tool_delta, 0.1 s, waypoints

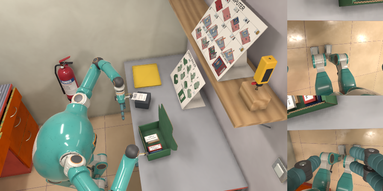R -120 1236 649, -4 94 35, 11 35 -93, 39, tips 0 -29 145, 12 28 146, -12 28 147. L -208 1235 1000, 4 94 -34, 10 -34 -93, 126, tips 0 75 146, 12 -74 146, -12 -74 147. Base. Camera 1404, -4 73 68, 100 5 0

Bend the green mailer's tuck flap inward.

R501499501500501500501t500499500i500500500m500500500 L501499500500500499500t500500500i500500500m500500500 B494441551
